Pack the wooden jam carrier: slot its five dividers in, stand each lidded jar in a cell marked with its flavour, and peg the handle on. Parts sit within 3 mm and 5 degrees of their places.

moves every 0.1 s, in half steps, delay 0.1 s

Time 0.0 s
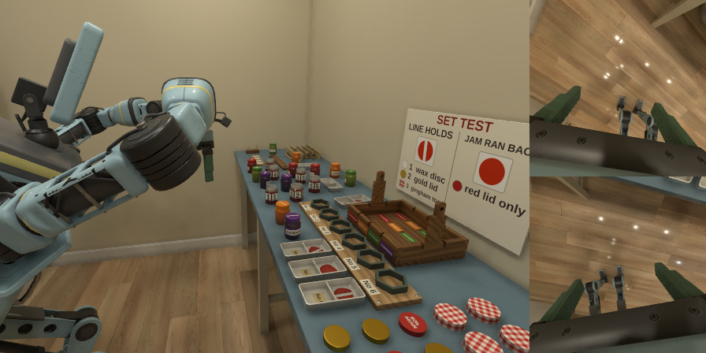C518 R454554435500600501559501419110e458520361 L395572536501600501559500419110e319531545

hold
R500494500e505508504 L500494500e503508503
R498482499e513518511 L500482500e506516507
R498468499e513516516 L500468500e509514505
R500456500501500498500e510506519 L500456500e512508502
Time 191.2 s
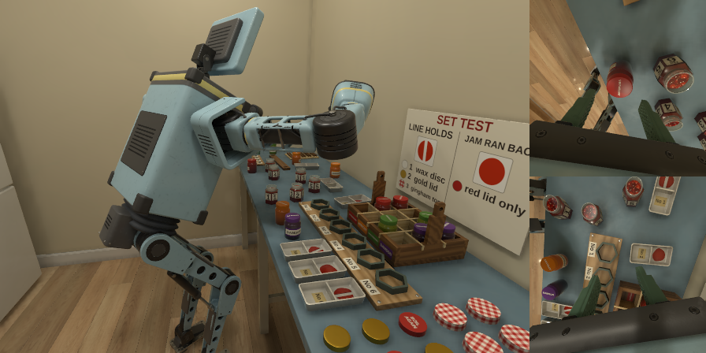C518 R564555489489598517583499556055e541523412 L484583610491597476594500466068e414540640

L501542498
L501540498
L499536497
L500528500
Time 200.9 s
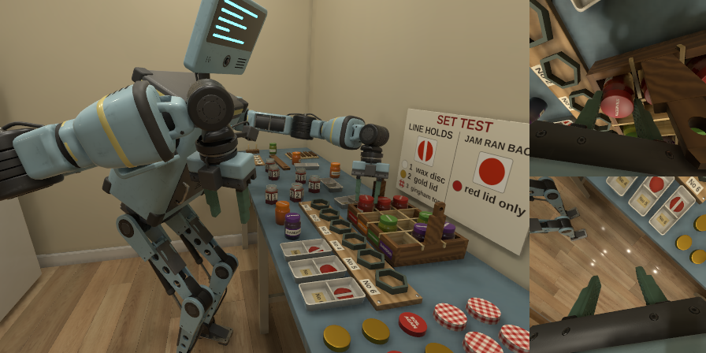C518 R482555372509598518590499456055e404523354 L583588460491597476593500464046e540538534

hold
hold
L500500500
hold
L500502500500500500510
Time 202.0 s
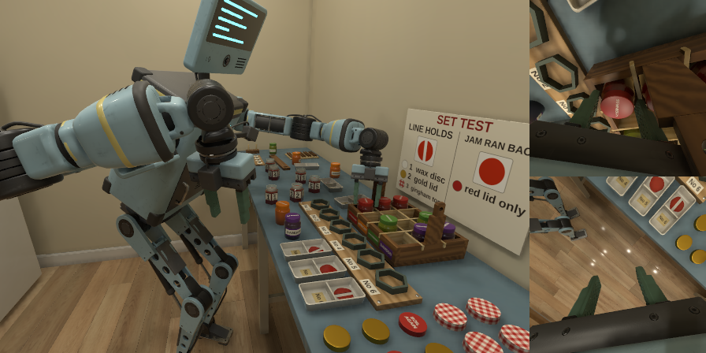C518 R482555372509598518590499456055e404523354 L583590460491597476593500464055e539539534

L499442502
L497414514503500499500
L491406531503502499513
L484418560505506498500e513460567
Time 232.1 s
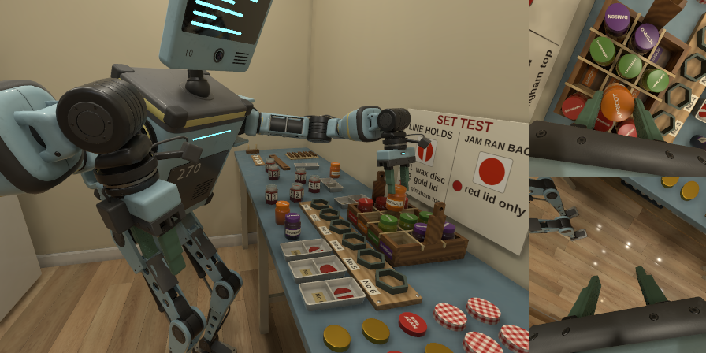C518 R462555337512598516581499441055e381522334 L602575446511597477409500459047e554539522

L497554501
L499542502
L500532500
L500526500
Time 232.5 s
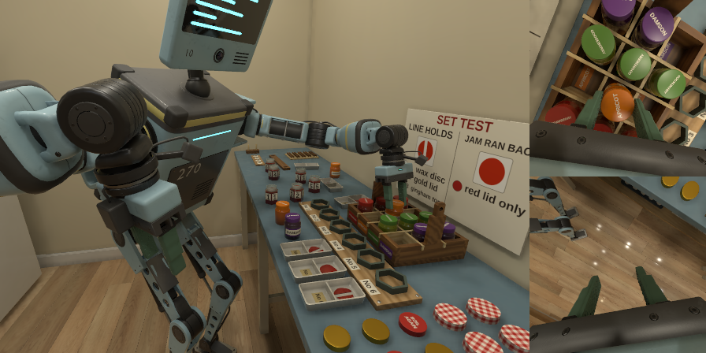C518 R462555337512598516581499441055e381522334 L602587446511597476409500459047e553545523

L500514500
hold
hold
L500504500500500500510
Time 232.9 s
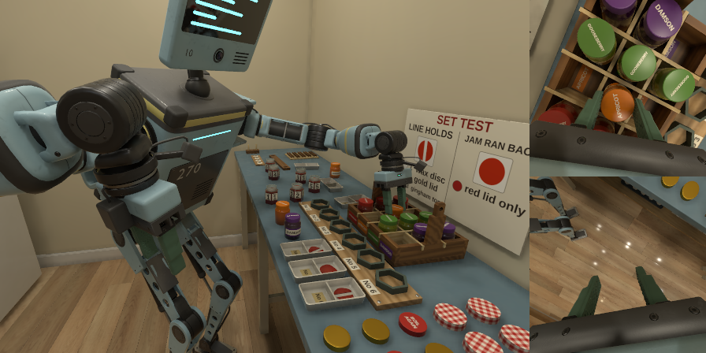C518 R462555337512598516581499441055e381522334 L602590446511597476409500459047e553546523

L500504500500500500508
hold
L500500500
hold
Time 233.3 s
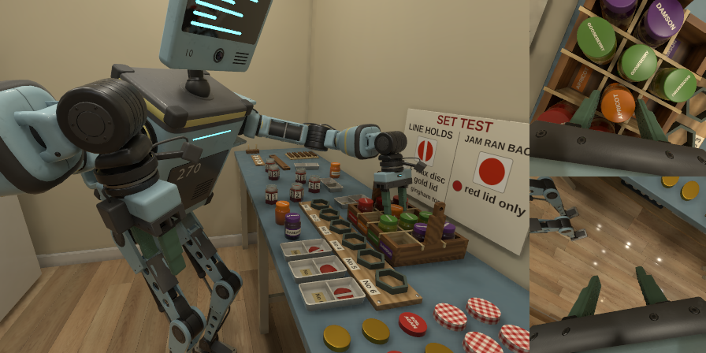C518 R462555337512598516581499441055e381522334 L602591446511597476409500459055e553547523

hold
L500472500
L501444503500500500513
L499418519502504501500
L494416543504512501500e506456528
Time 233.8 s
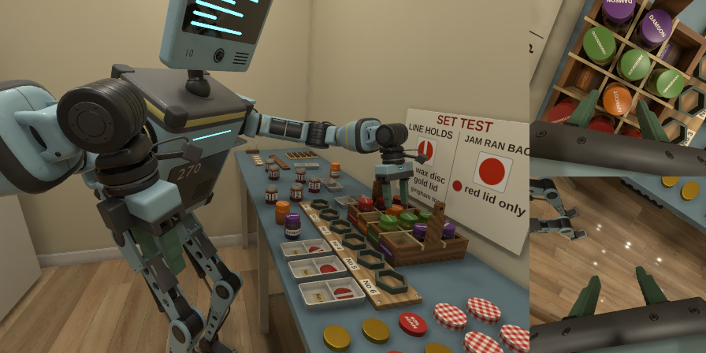C518 R462555337512598516581499441055e381522334 L602583447511597477409500460066e553544523

L491436574507520503500
L488468600511526504500
L487488615511530504500
L486496617511532504500
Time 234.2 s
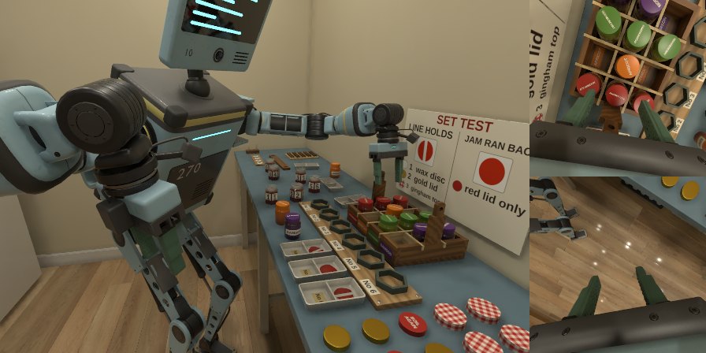C518 R462555337512598516581499441055e381522334 L600571464506598481403501475068e554537533

L486502617513532505500
L488502615514532503500
L488500615513530501500
L488498615513530501500e467484575
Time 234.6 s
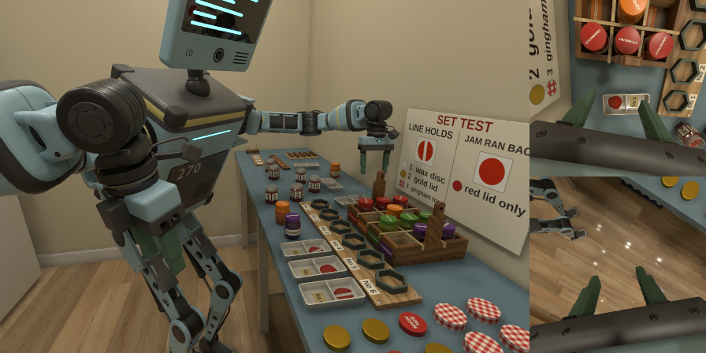C518 R462555337512598516581499441055e381522334 L598571489501599490400500498068e549537550

L490500618513530501500
L490500616513532499500
L488500615513532499500
L490500616513530499500
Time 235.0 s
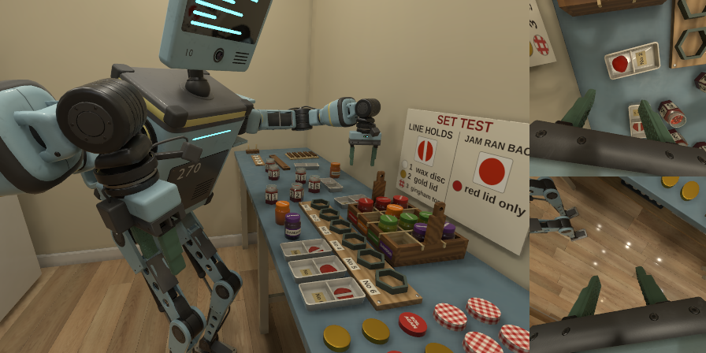C518 R462555337512598516581499441055e381522334 L596571515500600499402501522068e542534566

L490500616512530496500
L490498616512532496500
L490498616512532496500
L491498614511530493500
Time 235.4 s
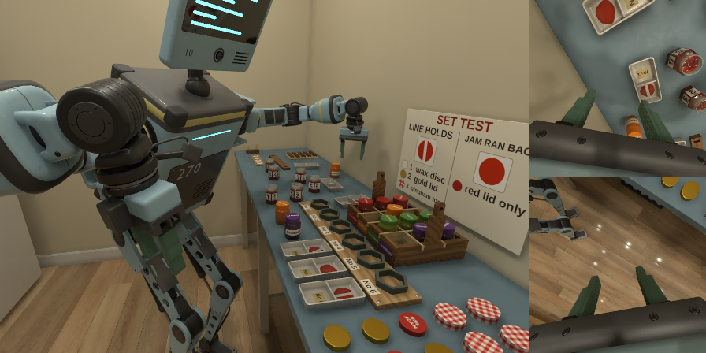C518 R462555337512598516581499441055e381522334 L594571540504600508410500544068e531531580

L493500615511530493500
L493500615511532493500
L493500615509532493500
L492502610509530493500
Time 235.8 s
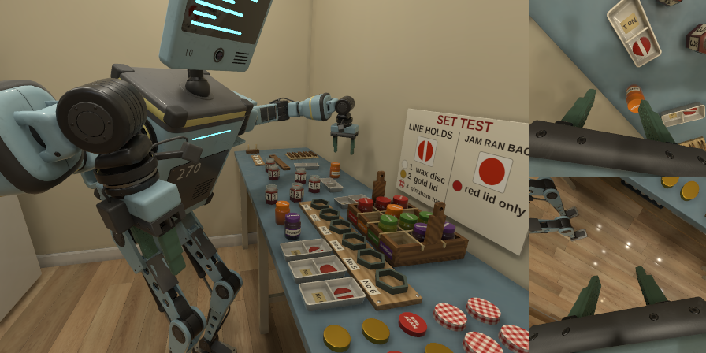C518 R462555337512598516581499441055e381522334 L592571565512598514423500563068e518526591

L493522598509526493500e446484529
L494544577507522494500
L498552544504512495500
L497550518501504498500
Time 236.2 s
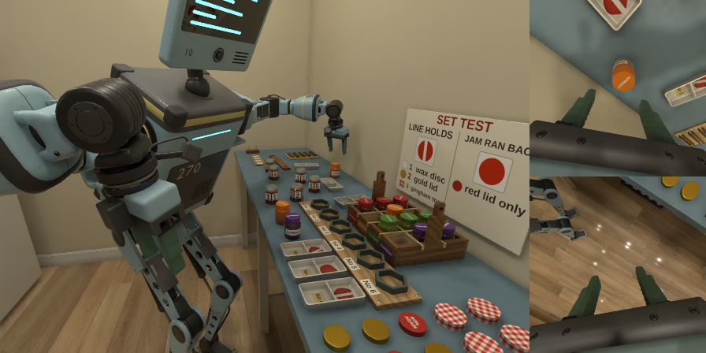C518 R462555337512598516581499441055e381522334 L591578585519597517435500576068e507522597

L499530502
hold
hold
L500500500
L500502500
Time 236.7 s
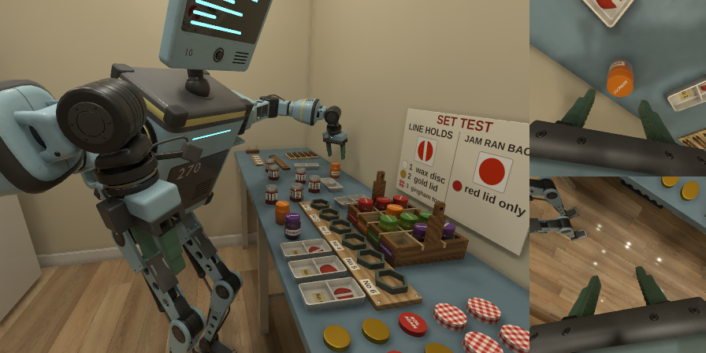C518 R462555337512598516581499441055e381522334 L591583585520597516436500577068e506522598

L500516500
L500530500
L499540502
L497542501
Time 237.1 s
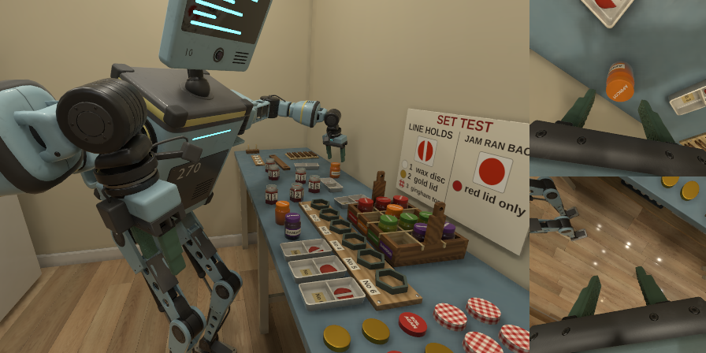C518 R462555337512598516581499441055e381522334 L591587585520597516436500577068e506522597

L497536501
L500528500
L500516500
hold
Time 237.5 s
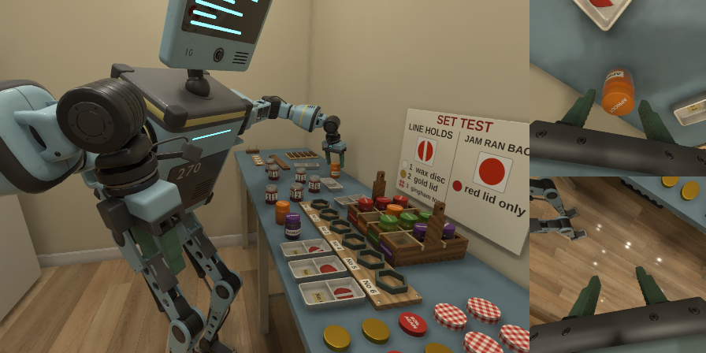C518 R462555337512598516581499441055e381522334 L591594586520597516436500577068e507522597

L500500500
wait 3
L500500500502500501460
L500500500502500501460
L500500500500500500460
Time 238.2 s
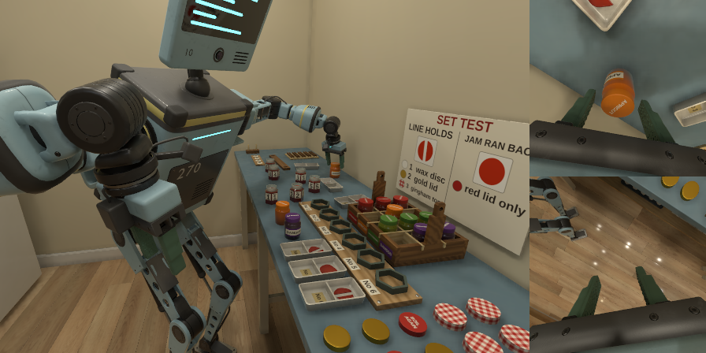C518 R462555337512598516581499441055e381522334 L591595586520597517436500577068e507522597

L500500500500500500460
L500500500500500500490
L500500500500500500490
L500500500500500500490
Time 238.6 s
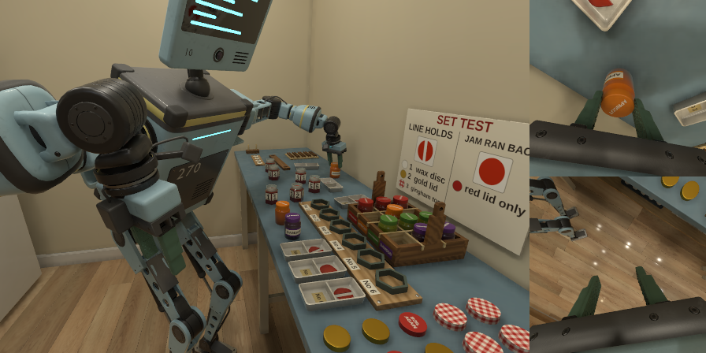C518 R462555337512598516581499441055e381522334 L591595586520597517436500577046e508522597

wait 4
L500474500
L500446500
L501416498
L500398496e490500505
L500390489500502500500
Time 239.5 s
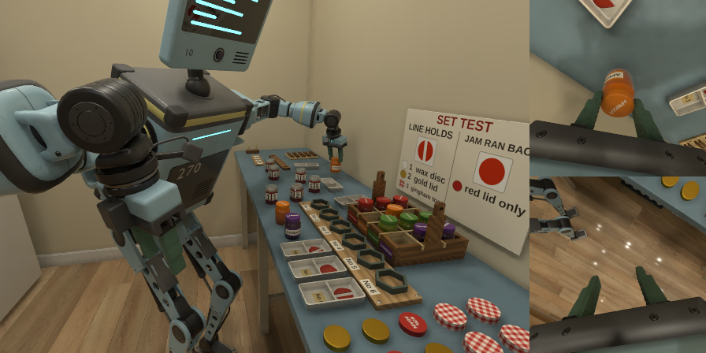C518 R462555337512598516581499441055e381522334 L591587586520597517436499577046e506521597

L501392481500506500500
L501400464500510500500
L502408445500514500500
L500426425500520500500
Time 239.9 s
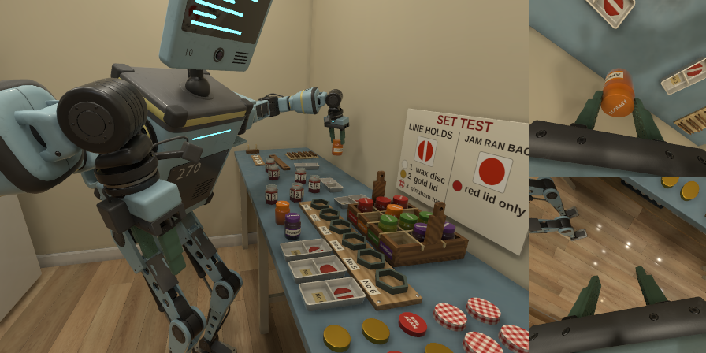C518 R462555337512598516581499441055e381522334 L591561581520597516439500579046e507521597

L501442408500524500500
L500462397500528500500
L500478393500530500500
L499490390500530500500
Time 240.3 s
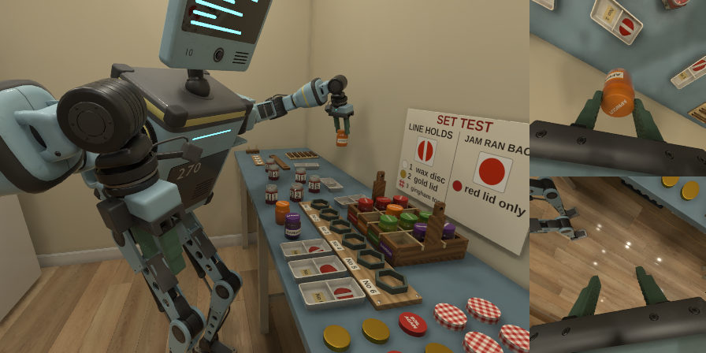C518 R462555337512598516581499441055e381522334 L590548562523597513454500589046e516523593

L497498390500530500500
L498500388498530499500
L499500389497528501500
L499500389499530502500e556506448
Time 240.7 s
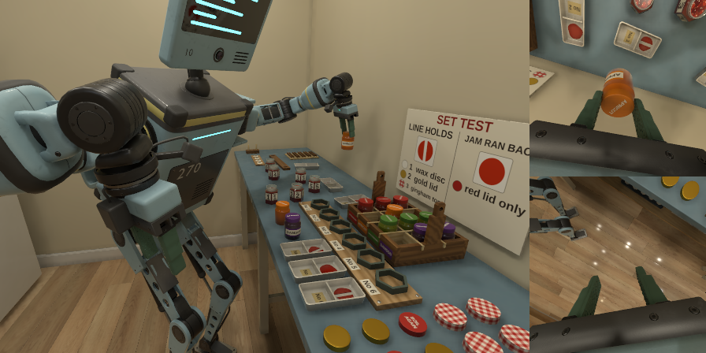C518 R462555337512598516581499441055e381522334 L590547542525596508472499596046e526526585

L499500390500530500500e554506443
L497498390500530500500e550508442
L497502390500530500500
L499500389498530499500e547498432
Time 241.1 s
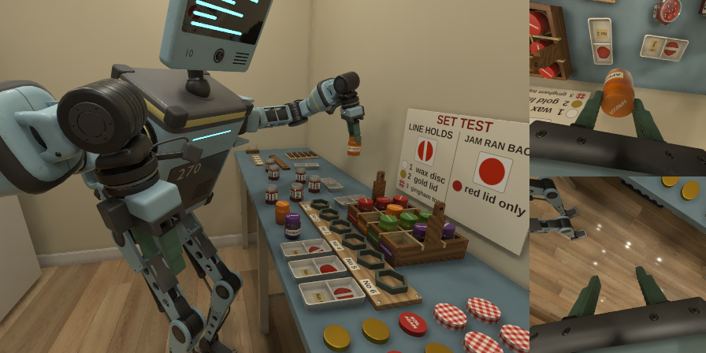C518 R462555337512598516581499441055e381522334 L589547514526597501497499600046e538528573

L498502388498530499500e543492431
L497498390500530500500e536484432
L498498388500530500500e534480427
L498500388498530499500e531486424
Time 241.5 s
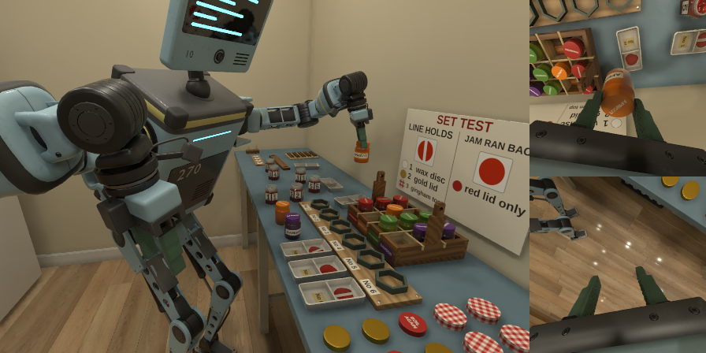C518 R462555337512598516581499441055e381522334 L588547490525597496519499598046e547527558

L497504390500530500500e528496421
L497500390498530499500
L496508392500528500500
L496528398500528500500
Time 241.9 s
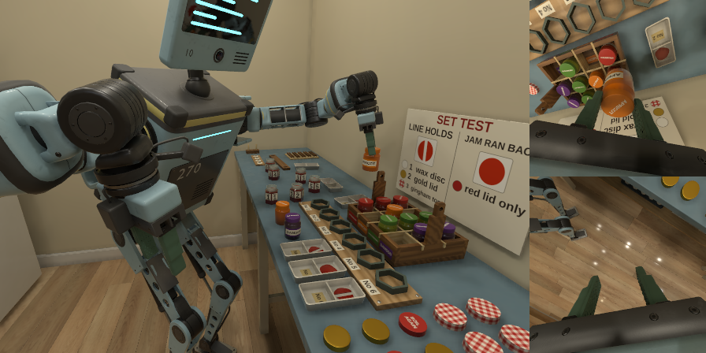C518 R462555337512598516581500441055e381522334 L588548469524597491538499592046e553525540

L498550409498524499500
L500574434498518499500
L498588459500512500500
L498578482
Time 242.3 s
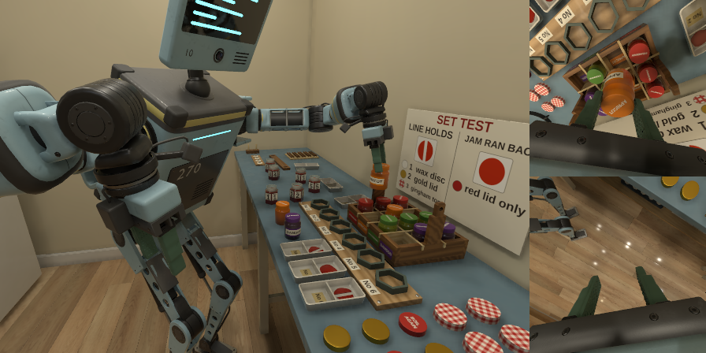C518 R462555337512598516581499441055e381522334 L587558446522597486556499583046e555529525

L500556496
L499528502e499508508
hold
hold
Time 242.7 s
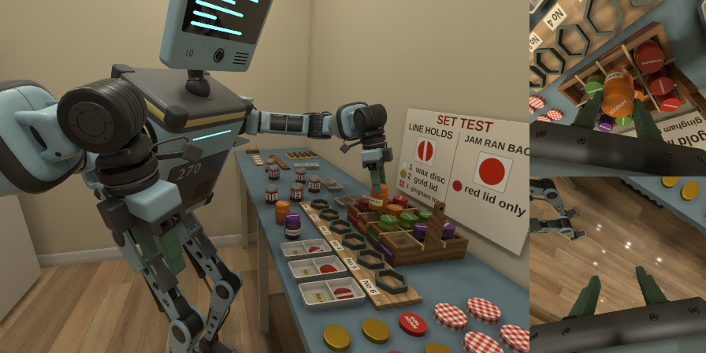C518 R462555337512598516581499441055e381522334 L586571444521597486558499581046e555535525

L498498499
L498502499
L497520501
L497540501
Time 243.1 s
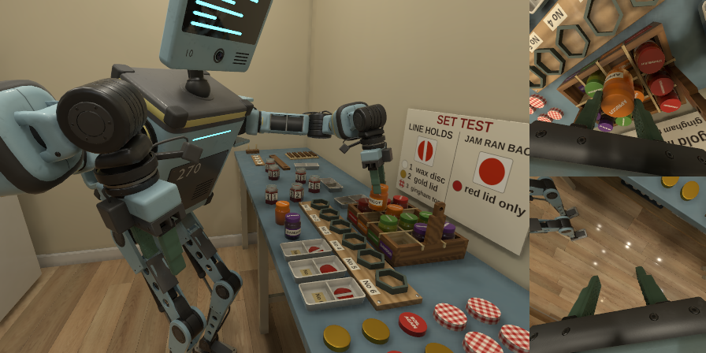C518 R462555337512598516581499441055e381522334 L586571444521597485558499581046e555535525

L497556501498500499500
L497560501
L499552502
L500540500
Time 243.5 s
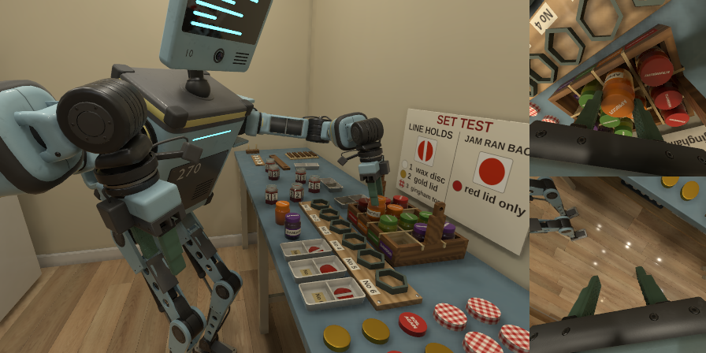C518 R462555337512598516581499441055e381522334 L586582444521596485558500581046e554541527

L500534500
L498528499
hold
L500504500
